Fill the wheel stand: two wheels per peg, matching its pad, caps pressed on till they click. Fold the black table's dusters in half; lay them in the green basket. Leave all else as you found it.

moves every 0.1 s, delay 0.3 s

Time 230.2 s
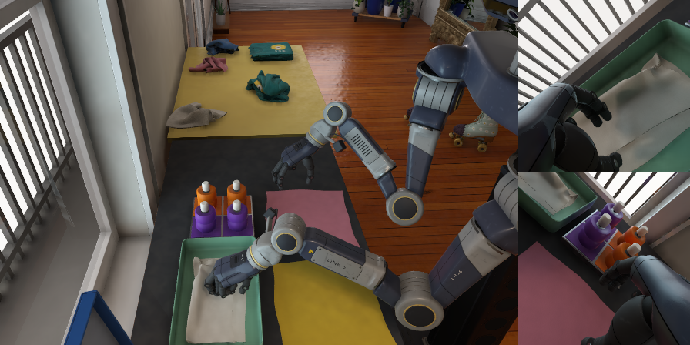C536 R534679492500600500402500482070t515504624i524590626m506589625r490540566l478539559e598672454 L487695408491600500600509502042t515482624i524425626m506425625r490460566l479461560e587674381

R506501515 L501504500
R503500507 L501502499
hold
hold
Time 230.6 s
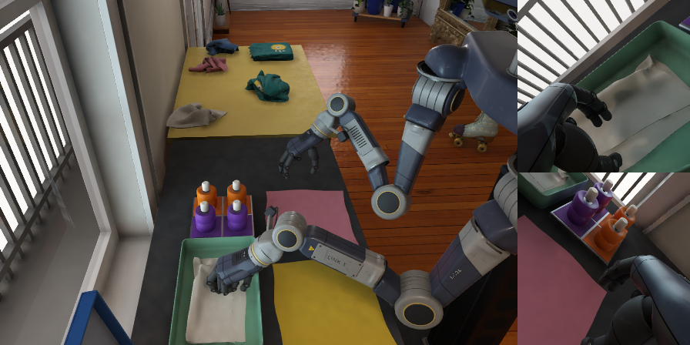C536 R538681504500600500402500482070t515504624i524590626m506589625r490540566l478539559e594672459 L488697409491600500600509503042t515482624i524425626m506425625r490460566l479461560e587674382

hold
hold
hold
hold
R501500499 L500500499
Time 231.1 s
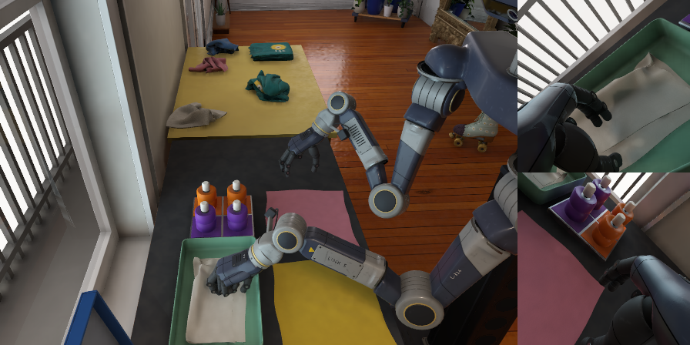C536 R539681505500600500402500482070t515504624i524590626m506589625r490540566l478539559e593672459 L488698409491600500600509503042t515482624i524425626m506425625r490460566l479461560e588674382

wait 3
L501502500
L501504500
L501506500
L501506500
